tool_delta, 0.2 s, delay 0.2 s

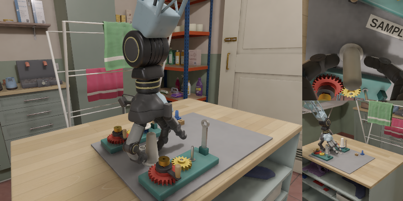R -5 273 457, 3 100 3, 62 -4 79, 46, tips 0 -37 159, 30 125 157, 0 32 160, -30 121 160. Camera 1163, -1 26 97, 100 3 0

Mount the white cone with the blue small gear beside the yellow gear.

R500500513500501500488t500504499i500500500m500492500r500503497
